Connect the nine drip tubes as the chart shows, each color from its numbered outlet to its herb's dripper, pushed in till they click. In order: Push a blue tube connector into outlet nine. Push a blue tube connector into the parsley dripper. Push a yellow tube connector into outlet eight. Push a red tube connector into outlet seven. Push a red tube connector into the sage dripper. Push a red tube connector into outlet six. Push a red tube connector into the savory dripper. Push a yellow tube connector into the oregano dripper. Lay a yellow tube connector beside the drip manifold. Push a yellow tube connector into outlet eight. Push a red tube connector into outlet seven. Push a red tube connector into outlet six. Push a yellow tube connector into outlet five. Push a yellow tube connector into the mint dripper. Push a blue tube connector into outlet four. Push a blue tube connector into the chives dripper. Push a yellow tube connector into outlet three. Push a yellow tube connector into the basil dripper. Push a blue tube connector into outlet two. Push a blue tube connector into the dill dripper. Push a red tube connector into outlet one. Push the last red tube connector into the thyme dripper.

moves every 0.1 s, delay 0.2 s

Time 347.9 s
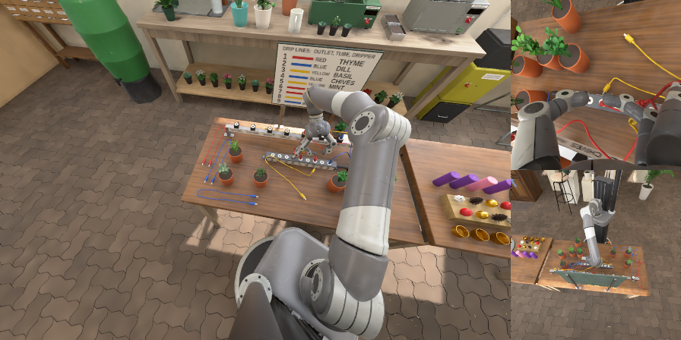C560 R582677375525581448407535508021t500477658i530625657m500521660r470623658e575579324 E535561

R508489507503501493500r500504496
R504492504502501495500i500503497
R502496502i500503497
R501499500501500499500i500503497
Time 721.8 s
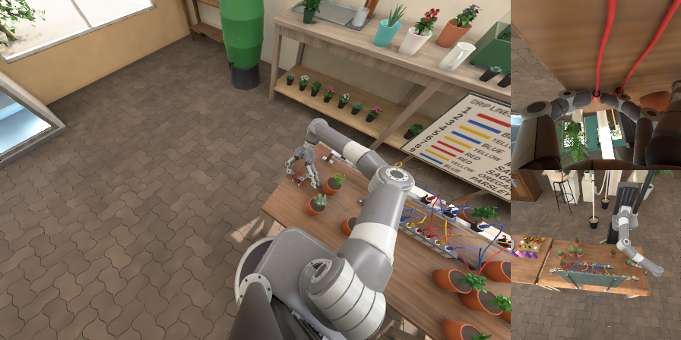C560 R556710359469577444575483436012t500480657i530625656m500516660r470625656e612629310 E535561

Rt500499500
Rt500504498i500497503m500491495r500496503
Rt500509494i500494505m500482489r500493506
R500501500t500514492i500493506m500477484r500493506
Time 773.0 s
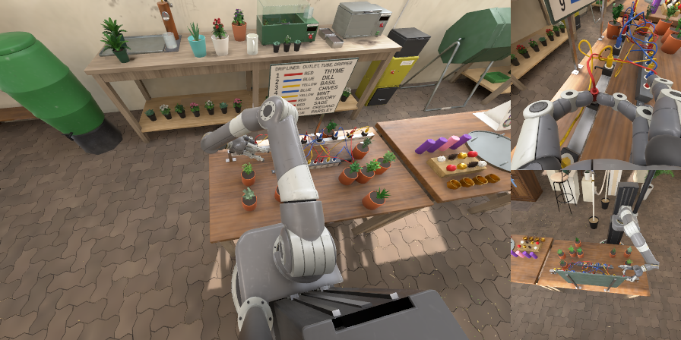C556 R500682422576549542549500413007t500481663i530603672m500511664r470604673e518587363 E488556

Rt500456504i500513489m500536505r500513489
Rt500467498i500508493m500514500
Rt500478495m500503500r500507494
Rt500489495
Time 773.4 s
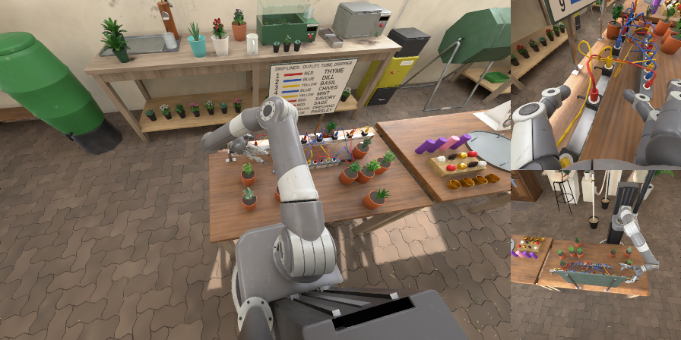C556 R500683422576549542549499413110t500430677i530623658m500563678r470618663e518587363 E488556

Rt500497497r500504497
Rt500502499r500503497
R498497499t500505501
R496491498t500507502
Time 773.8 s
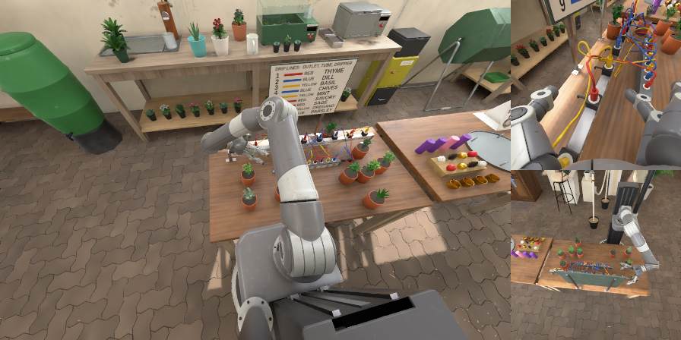C556 R500683421576548543549499413119t500421672i530624657m500563678r470623659e518587363 E488556

R494480496500500501500t500508502
R493469496499500502500t500508503e505478492
R494459496498500504500t500507502e512472490
R497455495496500506500t500505502e517467487
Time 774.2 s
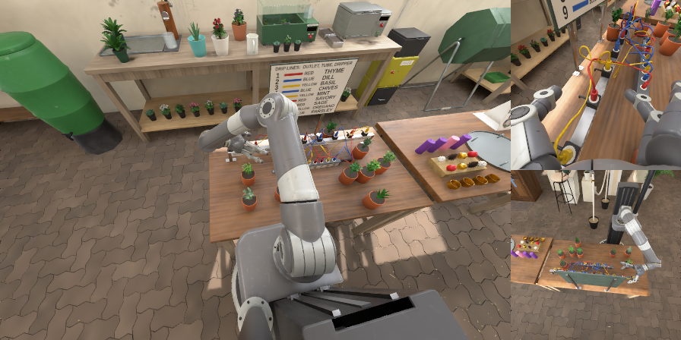C556 R498674420575550543549500413111t500429674i530624657m500563678r470625657e519581360 E488556

R503458491495499508500e527465485
R509467485494498510500e537468484
R516475482492498513500e547472483
R520481479491498515500e555475480
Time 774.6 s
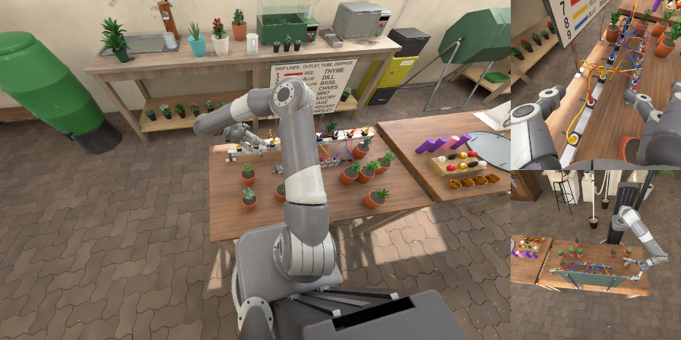C556 R497658417569560541551500414106t500434676i530624657m500563678r470625657e526569356 E488556

R524484477491497515500e556476475
R527486476491496514500e550472467
R532491475490496513500e543468458
R537497475491496512500e537467452
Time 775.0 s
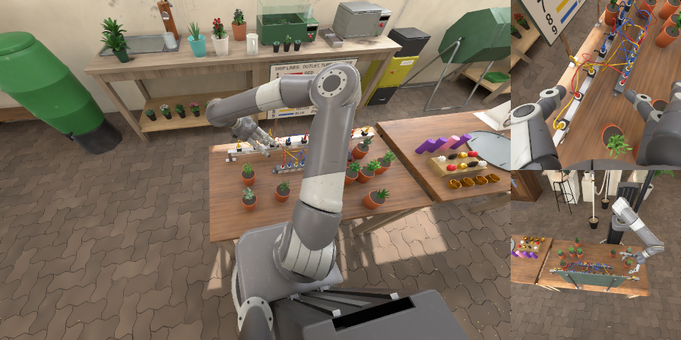C556 R506651407552577535555501417106t500434676i530624657m500563678r470625657e548557347 E488556

R541502475492496511500e531469449
R542504475492496510500e526473448
R542505475492496510500e521478449
R543505476492496509500e516481451
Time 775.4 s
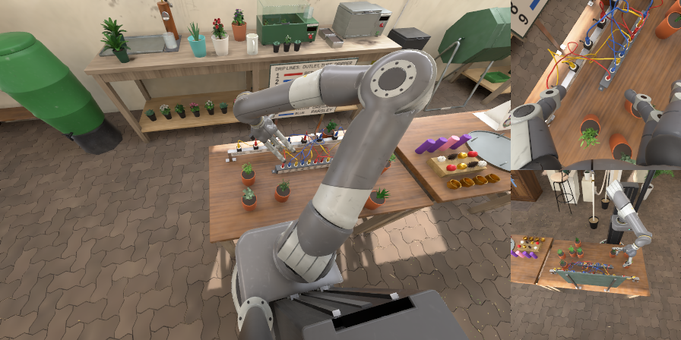C556 R522650396536589529561501421106t500434676i530624657m500563678r470625657e565543326 E488556

R543505476492496509500e512484455
R541505477492496508500e511489460
R541505477492495508500e521499466
R543505476492495508500e535509469
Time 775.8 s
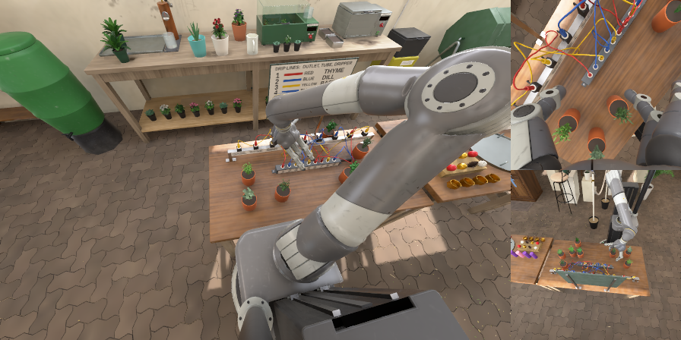C556 R540652385522595520566501425106t500434676i530624657m500563678r470625657e572534305 E488556

R545506475492495507500
R547507475494495505500e531513470
R547507476495495504500e525513469
R546506476496495503500e525515469
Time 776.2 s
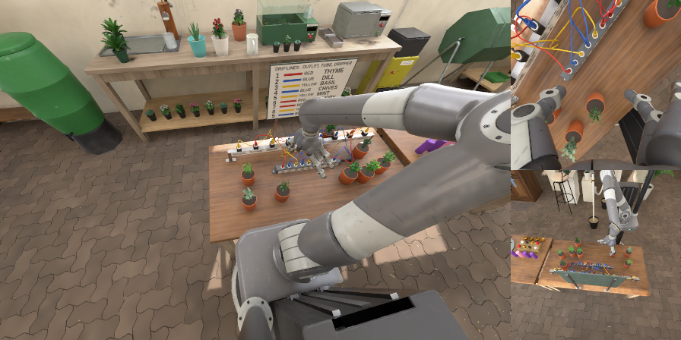C556 R558655374510599511572500431106t500434676i530624657m500563678r470625657e584537290 E488556

R545506478497496502500
R540506480497496502500
R534506482497496501500e510510481
R533505484497497501500e485488491
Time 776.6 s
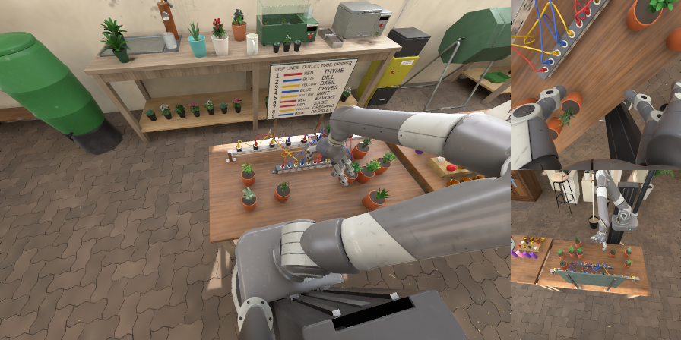C556 R580658363504600506578501437106t500434676i530624657m500563678r470625657e598545273 E488556

R535505483497497501500e466471501
R537504482497496501500e468475504
R542504482498496501500e483487502
R547504482498496501500e496497499
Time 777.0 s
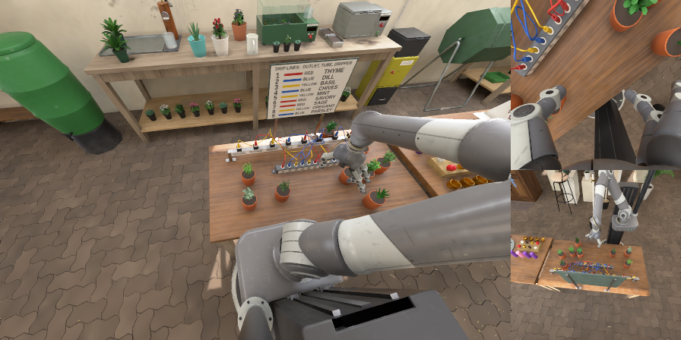C556 R596660355501600502581500442106t500434676i530624657m500563678r470625657e590538271 E488556

R550504484498497501500e506504498
R551503487499498500500e511508497
R552502489500498499500e514511496
R552502490500498499500e517513496
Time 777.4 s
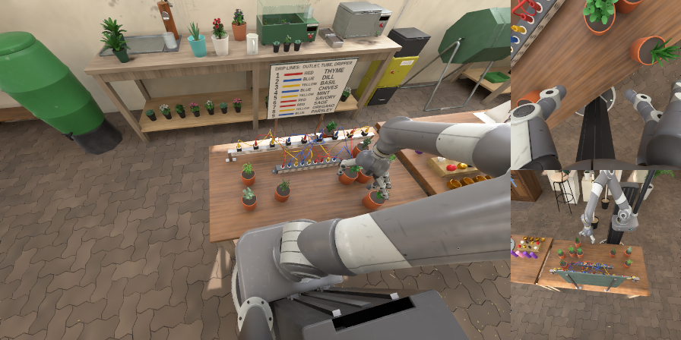C556 R618662348499600500584501446106t500434676i530624657m500563678r470625657e591539269 E488556

R551502490499498499500e519516497
R551503491e520518497
R546505494500499499500e520520498
R540508496e518519500
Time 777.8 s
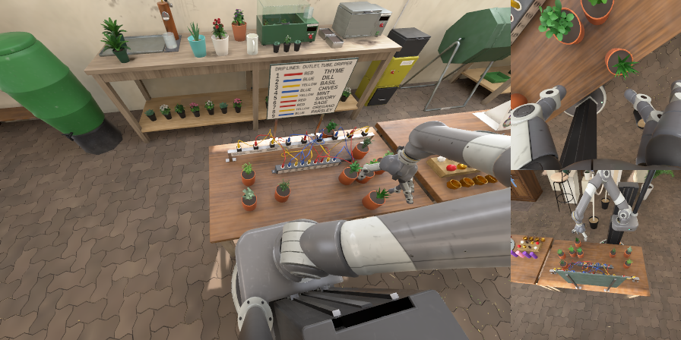C556 R638663344499600500586500448106t500434676i530624657m500563678r470625657e597544268 E488556

R528508498
R516507500
R506504501
hold
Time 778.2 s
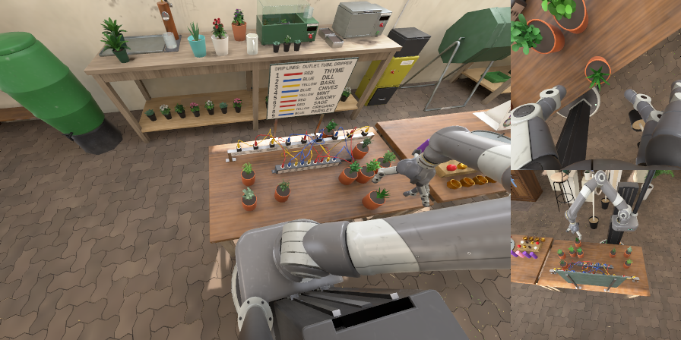C556 R653666343499600500586501449106t500434676i530624657m500563678r470625657e605553268 E488556

R500500500
hold
hold
R500504500
R500510501
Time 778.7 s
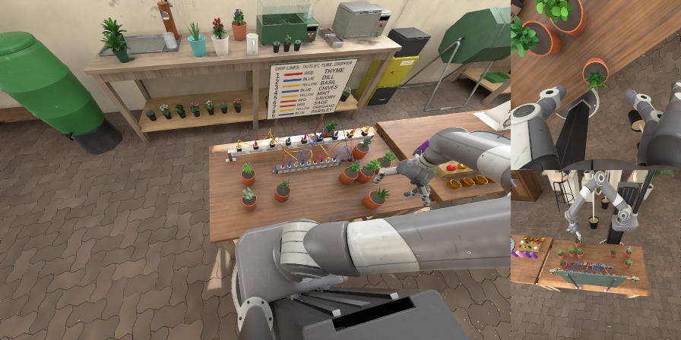C556 R654667343500600500586500449106t500434676i530624657m500563678r470625657e606554268 E488556

R500519501
R501528501
R500535501
R500537500
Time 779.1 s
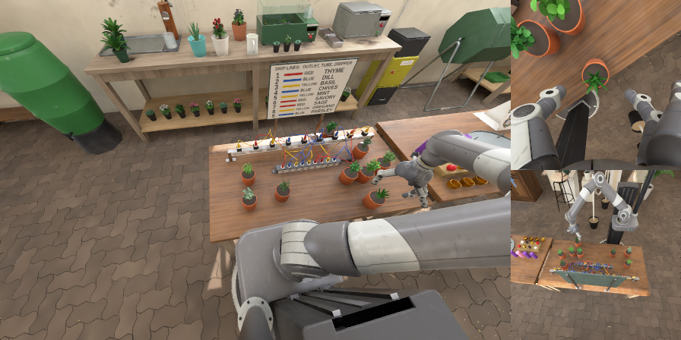C556 R654671343500600500586500449106t500434676i530624657m500563678r470625657e608556269 E488556

R500536500
R499534500
R500528499
R500520500
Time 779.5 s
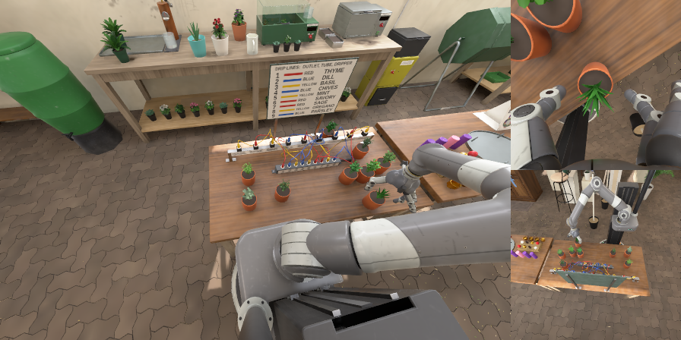C556 R654689343500600500586500449106t500434676i530624657m500563678r470625657e615566272 E488556

R499513500
R500507500
R500503500
hold
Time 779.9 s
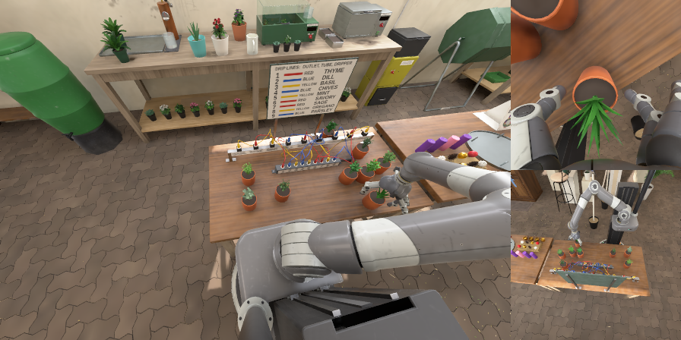C556 R654697343500600500586500449106t500434676i530624657m500563678r470625657e617569273 E488556

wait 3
Rt500503500m500495500
hold
Rt500503500m500495500
Rt500503500m500495500
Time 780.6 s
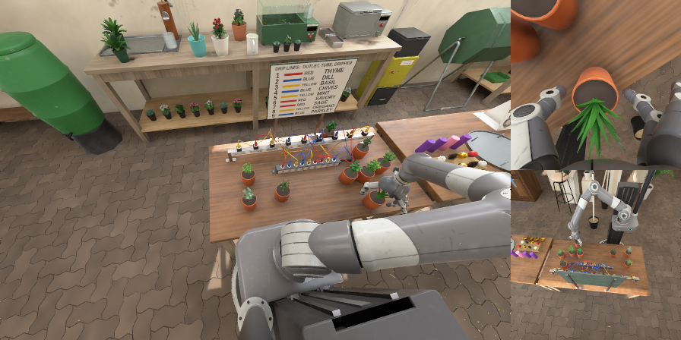C556 R654698343500600500586500449101t500436676i530624657m500560678r470625657e617569273 E488556

Rt500503500m500495500
Rt500503500m500495500
Rt500504500m500495500
Rt500504500m500495500
Rt500504500m500495500
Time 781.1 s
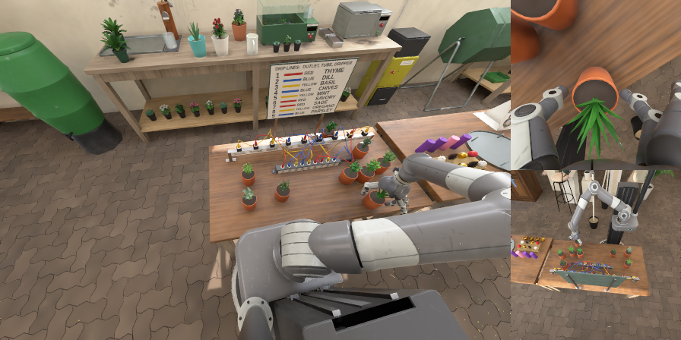C556 R654698343500600500586500449091t500439676i530624657m500553678r470625657e617569273 E488556

Rt500504500m500495500
Rt500504500m500495499
Rm500495497
Rt500505500m500494494
Rt500505500m500499500
Rt500505500
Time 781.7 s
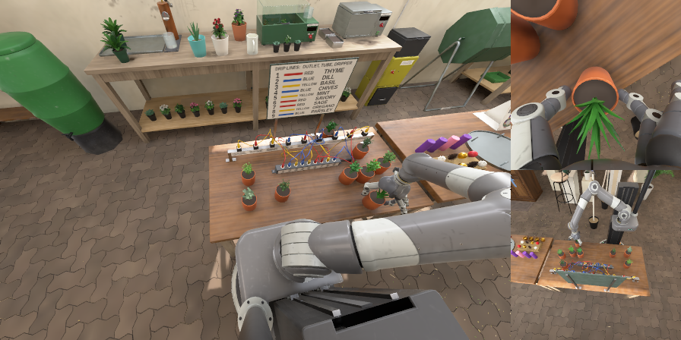C556 R654698343500600500586500449079t500444676i530624657m500546677r470625657e617569273 E488556

Rt500503500i500499501m500494500r500499501
Rt500507500i500495505m500486497r500493506
Rt500511499i500493506m500480495
Ri500493506m500483496r500492506
Rt500513499i500492506m500483495r500492506
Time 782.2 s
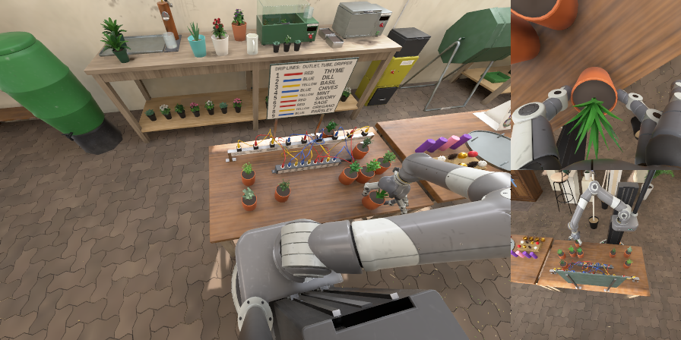C556 R654698343500600500586500449073t500447676i530623659m500543675r470622660e617569273 E488556

Ri500492506r500492506
Ri500492506r500492505
Ri500492505r500492505
Ri500492505r500492505
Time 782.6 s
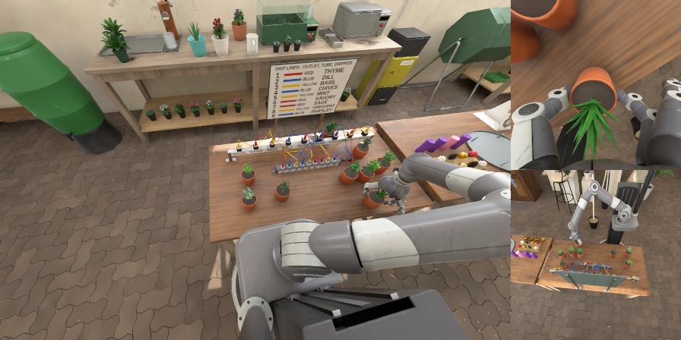C556 R654698343500600500586500449072t500448676i530613667m500543674r470612667e617569273 E488556

Ri500493504r500492505
R500499499i500493504r500492505
hold
hold
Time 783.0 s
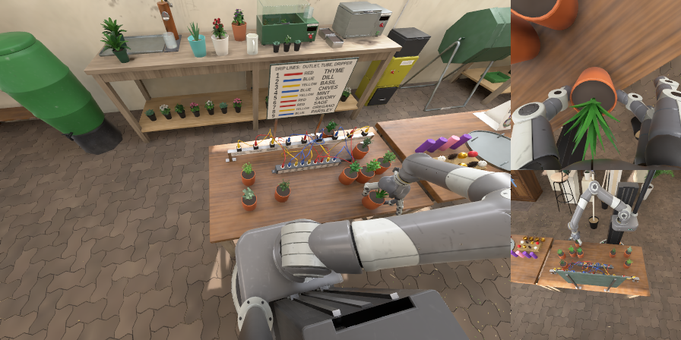C556 R654698343500600500586500449072t500448676i530605672m500543674r470604672e617569273 E488556

Ri500497501m500484496r500498501
hold
Ri500497501
R499498500i500496501r500499500
R499495500
R497492499
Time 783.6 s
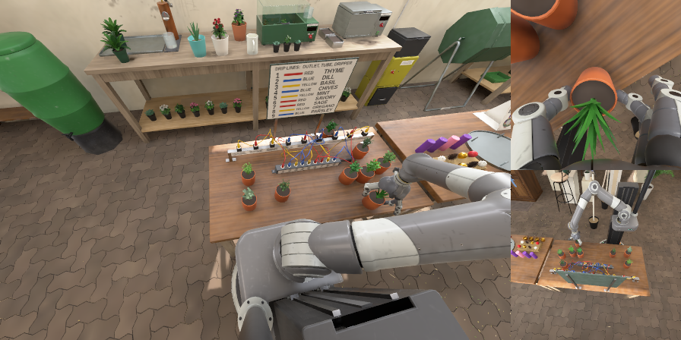C556 R654698343500600500586500449072t500448676i530597675m500543674r470598676e617569273 E488556

R492491499r500498501
R482492498
R473494497
R466497495
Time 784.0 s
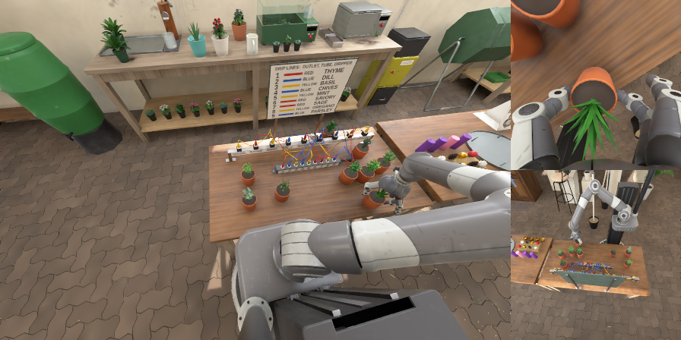C556 R653695343500600500586500449072t500448676i530594676m500543674r470597676e616567273 E488556

R463499495
R463499495500499501500
R463499495e484480508
R463499494e482479511
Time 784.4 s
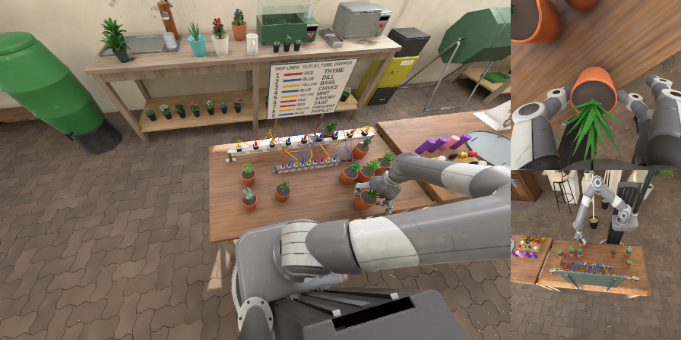C556 R639694341501600500586499449072t500448676i530594676m500543674r470595677e611559272 E488556

R462499495
R463499497
R464499502
R464499507
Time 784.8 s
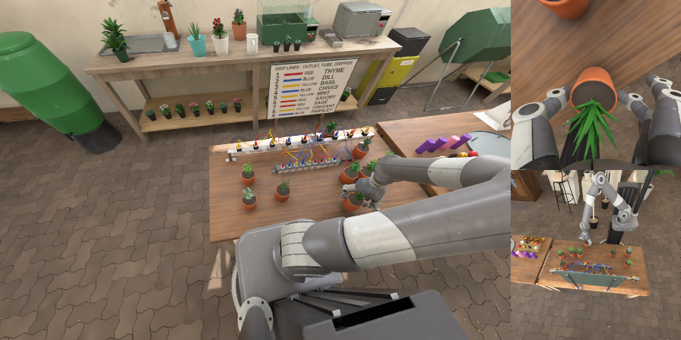C556 R622694339500600500586500449072t500448676i530594676m500543674r470595677e604551275 E488556

R464499511
R465499513
R466499514
R465500514
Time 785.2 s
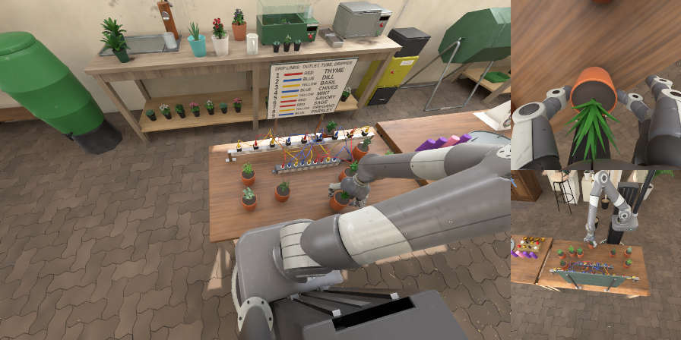C556 R606694341500600500586500449072t500448676i530594676m500543674r470595677e598546282 E488556

R465499514e493498518
R468499517e495500518
R471499521e495502521
R474499526e495504523
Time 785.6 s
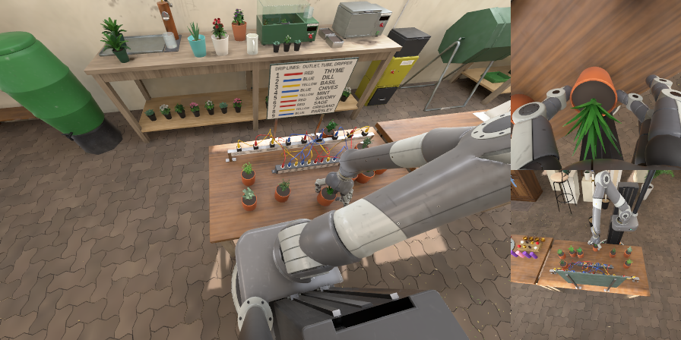C556 R591694347500600500586500449072t500448676i530594676m500543674r470595677e594544291 E488556

R476499528e495505523
R477499529e495507524
R478500530e495507524
R482502525e496508521
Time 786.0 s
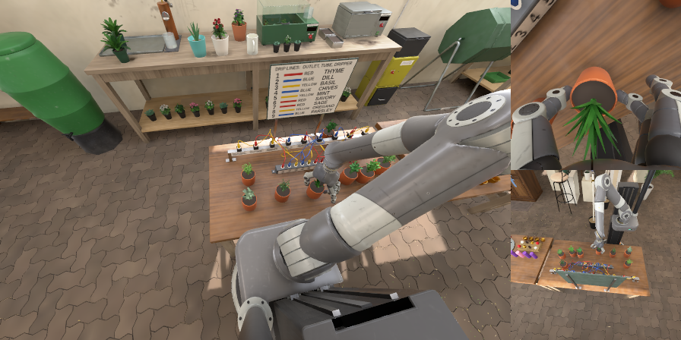C556 R579694358500600500586500449072t500448676i530594676m500543674r470595677e592546301 E488556

R486504519e497508517
R492505510e499506511
R497506504e500505507
R500505501e501503504
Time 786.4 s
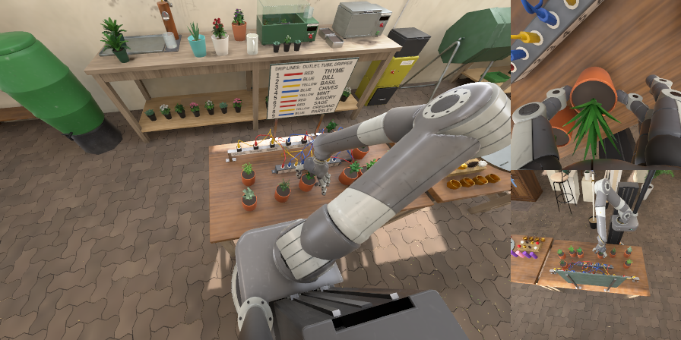C556 R571695369500600500586500449072t500448676i530594676m500543674r470595677e590549311 E488556

R500502500e501502502
R500500500
hold
hold
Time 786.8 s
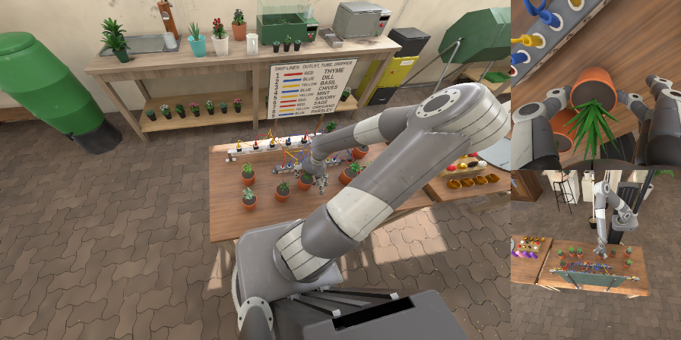C556 R570698370500600500586500449072t500448676i530594676m500543674r470595677e590551313 E488556

R500500500t500511499m500487498
Rt500504499m500494499
Rt500499500m500500501
Rt500498500m500501503
Rt500497501m500503504
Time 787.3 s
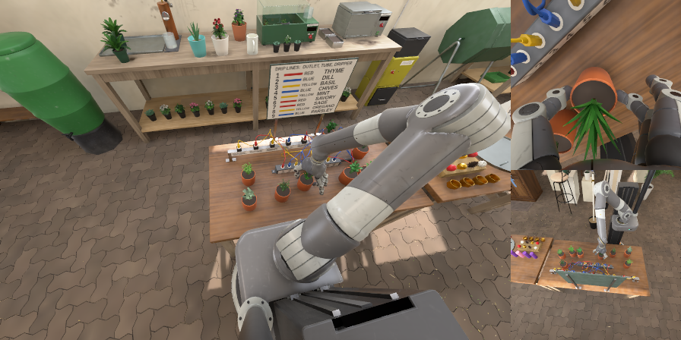C556 R570698370500600500586500449073t500447676i530594676m500544674r470595677e590551313 E488556

Rt500496501m500503503
Rt500487501i500512494m500513502r500512493
Rt500486500i500517491m500516500r500517491
Ri500521488r500517490
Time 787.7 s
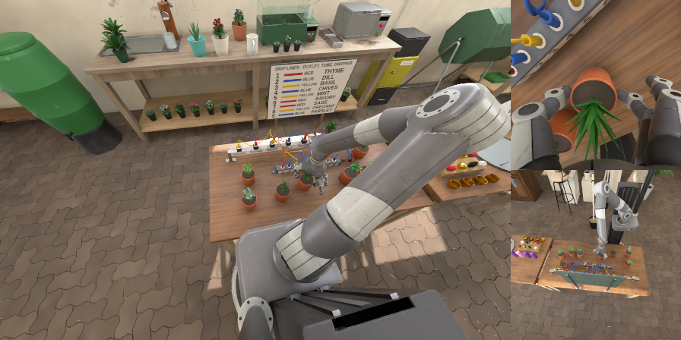C556 R570698370500600500586500449079t500444677i530594676m500547678r470595677e590551313 E488556

Rt500494499i500515490r500516489
Rt500499499i500512491m500503500r500512491
Rt500503499i500509493r500511491
R500499500
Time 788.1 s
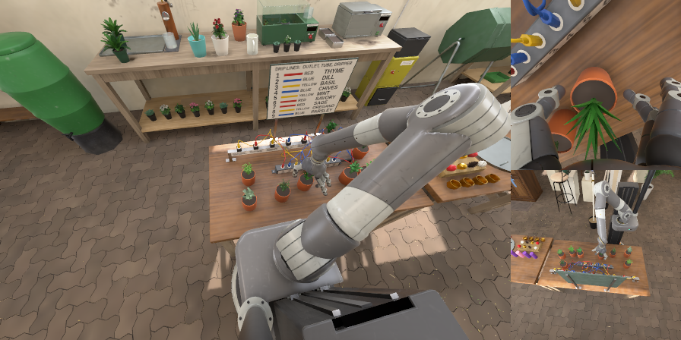C556 R570698370500600500586500449107t500431677i530615665m500562678r470613666e590551313 E488556

R500496500i500504497
R500491499r500504496
R500484499
R500477500
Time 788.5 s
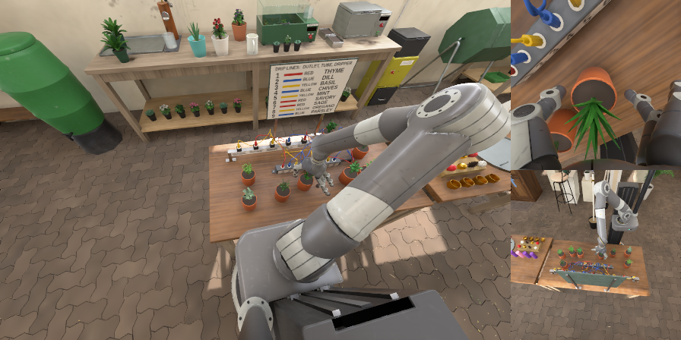C556 R570697370500600500586500449106t500434676i530624658m500563678r470621660e590550312 E488556

R500471500
R499468500
R500468500
R500468500
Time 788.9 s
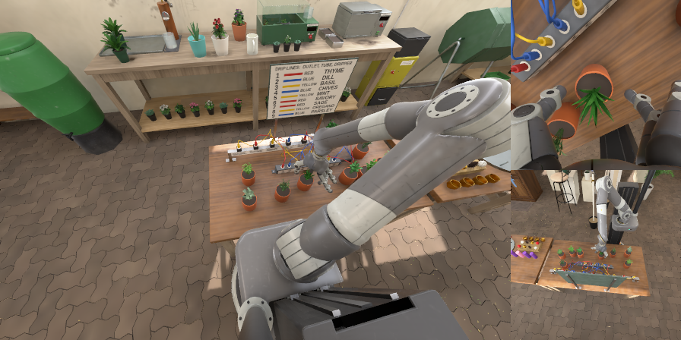C556 R570688370500600500586500449105t500435676i530625657m500563678r470621660e587545306 E488556

R500469500e495490480
R500472500e501495481
R500479500e502497486
R500486501e500497492
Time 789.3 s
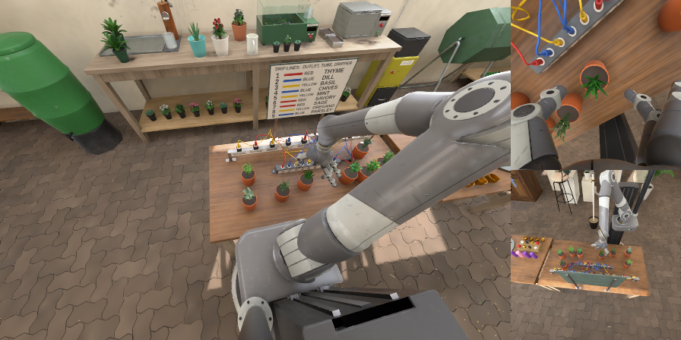C556 R570673370500600501586500449105t500435676i530625657m500563678r470621660e583538297 E488556

R500493501e499499497
Re500500499
hold
hold
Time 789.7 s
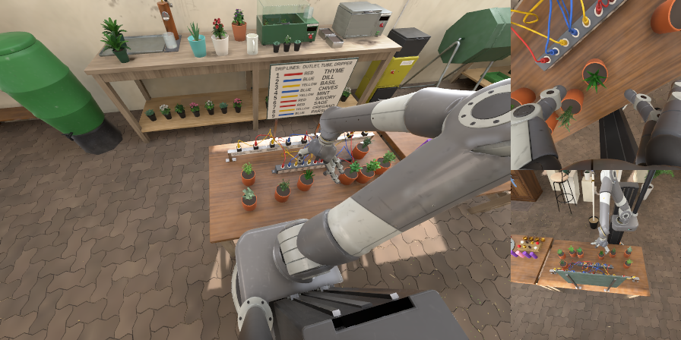C556 R570666370500600500586500449105t500435676i530625657m500563678r470621660e583536293 E488556

hold
hold
R500501500
hold
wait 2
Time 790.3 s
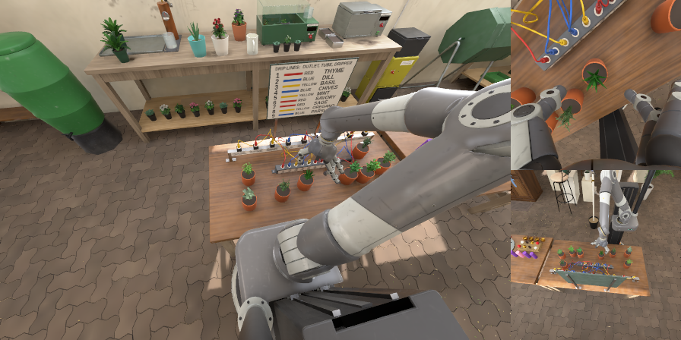C556 R570667370500600500586500449105t500435676i530625657m500563678r470621660e583537293 E488556

R505494503502500498500t500506500m500494500r500503497
R512487506505500497500t500511500m500488500
R521479510508499496500t500511500
R529474515511499494500t500508500m500488500r500504496
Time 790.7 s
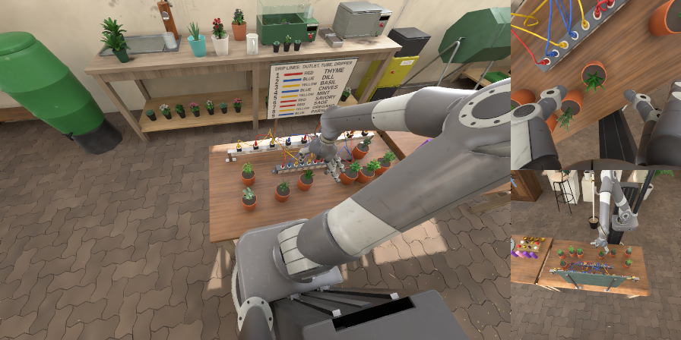C556 R572665371501600502586500449101t500437676i530625657m500561678r470621660e582536292 E488556

R536475520512499493500t500505500m500488493
R539480523512499493500t500505500m500488489
R542485525512499493500t500506499m500487483
R544488526512499493500t500511491m500489488
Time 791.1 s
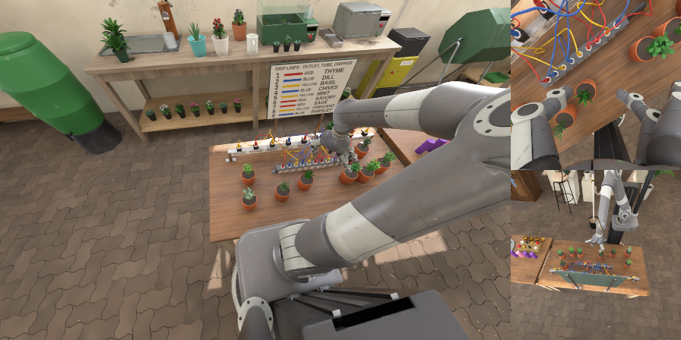C556 R586654379510598518587500451075t500446676i530625657m500544675r470620661e579532285 E488556

R545489526513499493500t500512487m500489493
R545490526513499493500t500513484m500490498
R544491527512499493500t500511488m500494499
R544493528512499493500t500508493m500495500
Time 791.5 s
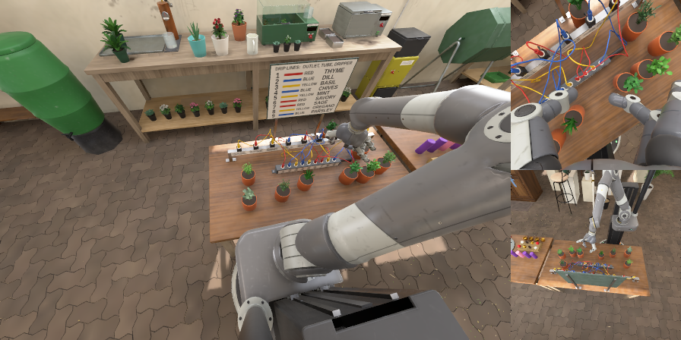C556 R605649391519592536588500453048t500458667i530625657m500530661r470620661e581533283 E488556

R544497530511499494500t500505498m500497500
R543500531510499495500t500504500
R542502532509499495500t500504501
R542503533509499495500t500504501m500499500
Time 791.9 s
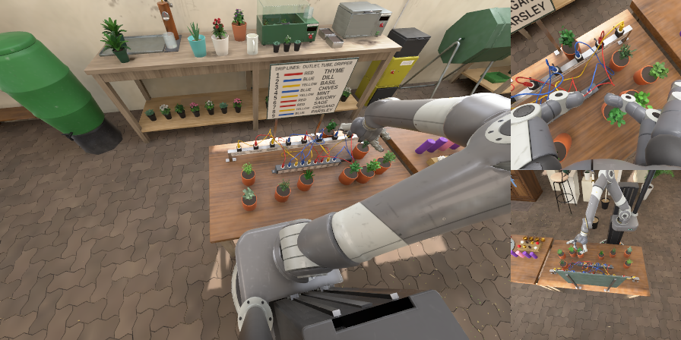C556 R625646404525583550589500454032t500469657i530625657m500524660r470620661e589538285 E488556

R542503533509500495500t500504500m500498499
R543504533509500496500t500505499i500496503m500494498r500502498
R541505533509499496500t500501500i500500499m500499500r500505496
R540506532508499496500t500503499i500498502m500496498r500503497
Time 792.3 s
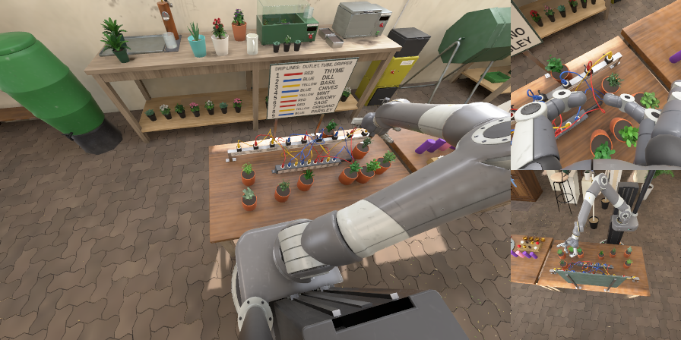C556 R643647418530575560590500456026t500473658i530625657m500522660r470620661e598548292 E488556

R535510530507500496500t500501500i500503498m500503501r500505496
R529515529506500497500r500505496
R523520527504500498500t500500501
R520523525
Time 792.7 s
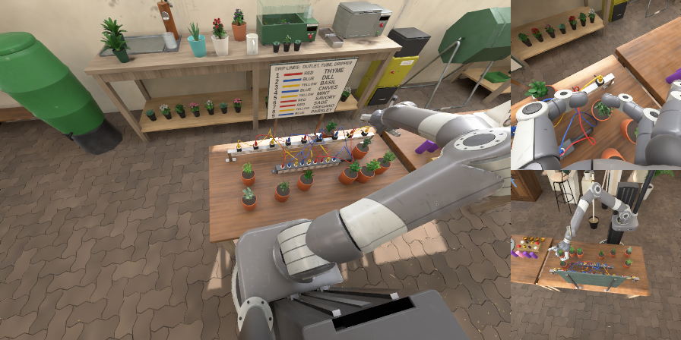C556 R661651433532566568590500457022t500475657i530625657m500521659r470621660e610566301 E488556

R518523524502501499500
R515522523502501499500
R511517517
R507511511501500499500
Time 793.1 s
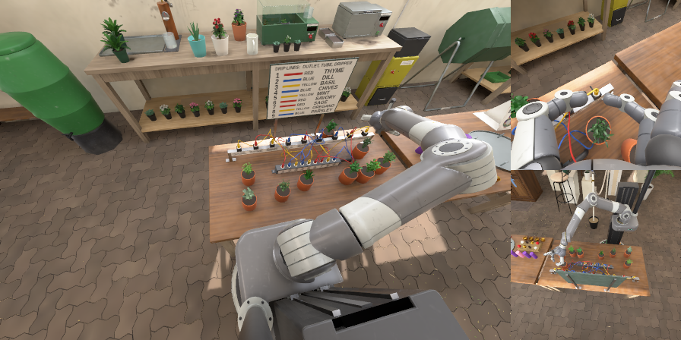C556 R669660442533564569590501457024t500475658i530625657m500522660r470625657e614577307 E488556

R503505506
hold
hold
hold
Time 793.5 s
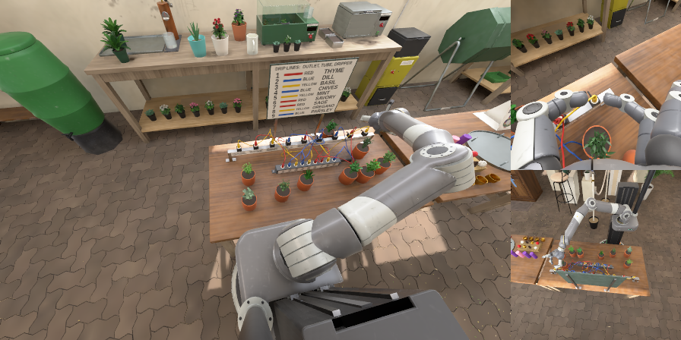C556 R672664447533563570590500457024t500475658i530625657m500522660r470625657e615586312 E488556

R501505504499502500500
R503510508498505501500
R505515512498507501500
R506517513497508501500
